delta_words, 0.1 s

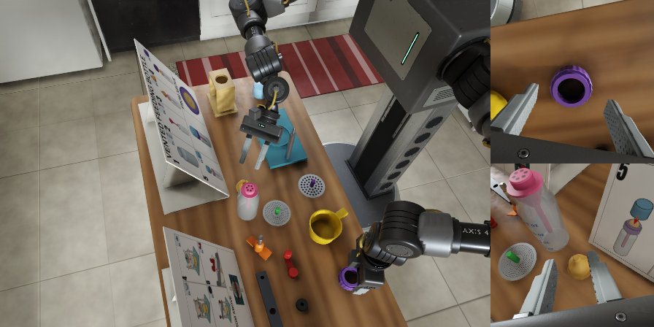R 52 890 558, -30 62 -72, -92 -1 38, 35. L 316 918 261, 0 100 0, -13 0 -99, 77. Camera 983, 4 85 53, 100 -4 0

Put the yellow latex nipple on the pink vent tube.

R left 3 down 7 near 5 L right 0
